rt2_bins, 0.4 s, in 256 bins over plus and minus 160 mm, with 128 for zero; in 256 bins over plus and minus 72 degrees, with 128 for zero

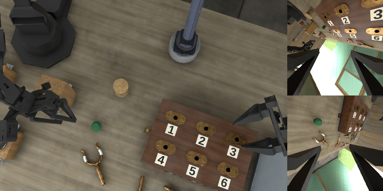R 337 -275 192, 23 68 -70, -12 73 67, 60. L 282 171 204, 36 -81 -46, 68 57 -46, 66. Camera 408 -60 961, -22 -4 -97, -20 98 1

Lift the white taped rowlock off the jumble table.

0 175 158 85 115 123 153 22 129 128 128 146 97 107 0
